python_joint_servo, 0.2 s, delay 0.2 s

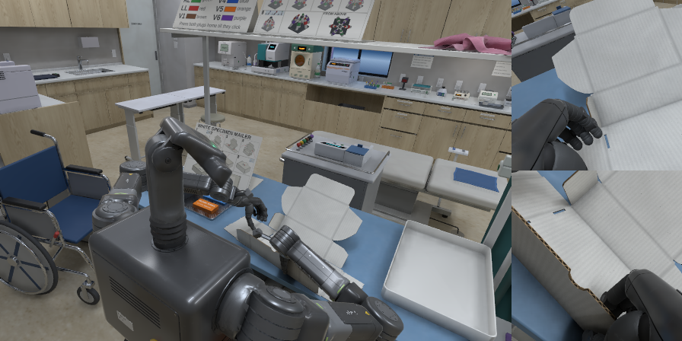R joints 57 30 -72 116 30 -90 70, 434 -58 18, -5 0 -100, 100 8 -5, 0, tips 16 36 123, 21 50 125, 4 47 122, -11 44 119, -28 49 110. L joints 83 50 -88 116 49 -55 80, 496 108 106, 4 -35 -94, -100 5 -7, 50, tips 15 -14 125, 21 -80 125, 4 -79 126, -12 -80 122, -27 -81 110. Torso joints 307. Base. Camera -287 -373 788, 75 48 -45, 56 -83 4
right.servo_j([0.999, 0.524, -1.256, 2.027, 0.527, -1.579, 1.225])
right.gripper.move(0.000)
right.move_thumb(0.016, 0.036, 0.123)
right.move_index(0.021, 0.050, 0.125)
right.move_middle(0.004, 0.047, 0.122)
right.move_ring(-0.011, 0.044, 0.119)
right.move_little(-0.028, 0.049, 0.110)
left.servo_j([1.441, 0.876, -1.540, 2.019, 0.859, -0.962, 1.395])
left.gripper.move(0.050)
left.move_thumb(0.015, -0.014, 0.125)
left.move_index(0.021, -0.080, 0.125)
left.move_middle(0.004, -0.079, 0.126)
left.move_ring(-0.012, -0.080, 0.122)
left.move_little(-0.027, -0.081, 0.110)
torso.move(0.307)
base.move(0.000, 0.000, 0.000)

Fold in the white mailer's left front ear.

right.servo_j([0.991, 0.522, -1.265, 2.020, 0.525, -1.569, 1.222])
right.move_thumb(0.018, 0.068, 0.107)
right.move_index(0.019, 0.031, 0.115)
right.move_middle(0.005, 0.042, 0.120)
right.move_ring(-0.012, 0.045, 0.119)
left.servo_j([1.502, 0.902, -1.534, 2.028, 0.999, -1.031, 1.318])
left.move_index(0.021, -0.079, 0.125)
left.move_little(-0.028, -0.080, 0.110)
